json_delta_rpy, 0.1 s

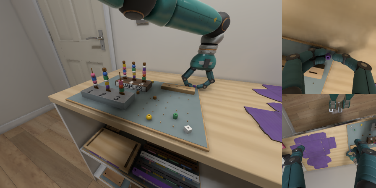R 370 -172 388, 0 0 -100, 0 100 0, 126, tips 0 -75 146, 12 74 147, -12 74 147. L 639 67 8, -2 3 -100, 36 -93 -3, 15, tips 0 16 129, 12 -15 131, -12 -16 131. Base. Head 34 29. Camera 178 51 193, 73 49 -48, 56 -83 0

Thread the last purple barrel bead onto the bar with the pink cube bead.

{}
